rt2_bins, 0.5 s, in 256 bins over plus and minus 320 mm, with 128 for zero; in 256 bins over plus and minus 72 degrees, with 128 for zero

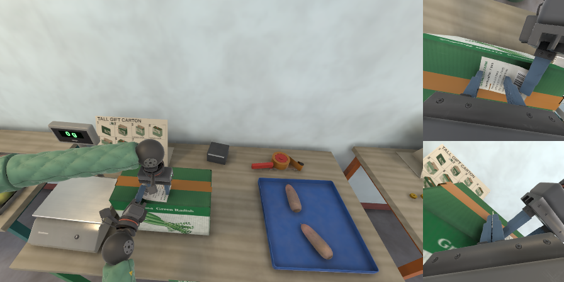R 793 -48 280, 100 -3 -1, -1 -55 83, 0. L 795 -116 274, 0 1 -100, 3 100 1, 47. Base. Camera 391 -316 915, 74 2 -68, 4 -100 2

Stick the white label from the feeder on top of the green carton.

0 128 128 128 128 128 128 222 128 128 128 128 128 128 146 128 128 128
